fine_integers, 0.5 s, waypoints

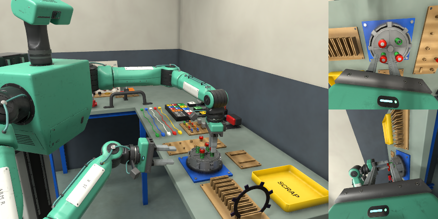R 535 4 147, 85 50 -16, -14 -8 -99, 40. L 666 184 105, 0 0 -100, -30 95 0, 31. Base. Camera 714 -749 585, -25 91 -33, 97 26 0
53461,447,14683,-15604,8880,-7566,4045,66608,18368,10481,4730,-31044,-12,3076,0,0,0

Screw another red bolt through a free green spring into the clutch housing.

53456,442,14688,-15597,8882,-7571,4045,66655,18422,10445,19821,-24334,18,3076,-3,-11,-1
